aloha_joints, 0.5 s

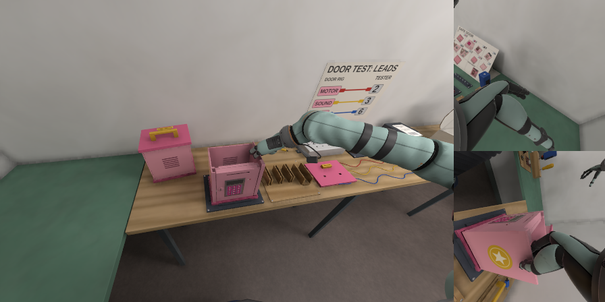R joints 69 81 -54 113 117 -49 -50, 528 -197 175, 54 5 -84, -8 100 1, 0, tips 13 34 105, 20 46 105, 5 45 106. L joints 29 132 9 128 -144 142 -38, 363 440 411, 73 47 -50, 66 -67 33, 81, tips 13 10 103, 18 -89 104, 3 -89 105. Torso joints 206. Base. Head -10 32. Camera 171 -16 528, 73 -15 -67, -17 -98 3
[0.514, 2.302, 0.164, 2.229, -2.511, 2.482, -0.655, 1.00, 0.013, 0.010, 0.103, 0.018, -0.089, 0.104, 0.003, -0.089, 0.105, 1.199, 1.406, -0.943, 1.970, 2.038, -0.863, -0.872, 0.00, 0.013, 0.034, 0.105, 0.020, 0.046, 0.105, 0.005, 0.045, 0.106, 0.206, 0.000, 0.000, 0.000, -0.174, 0.557]

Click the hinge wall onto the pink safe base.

[0.515, 2.302, 0.164, 2.229, -2.511, 2.482, -0.655, 1.00, 0.013, 0.010, 0.103, 0.018, -0.089, 0.104, 0.003, -0.089, 0.105, 1.191, 1.398, -0.947, 1.969, 2.023, -0.854, -0.872, 0.00, 0.016, 0.047, 0.100, 0.019, 0.039, 0.103, 0.005, 0.039, 0.103, 0.206, 0.000, 0.000, 0.000, -0.174, 0.557]
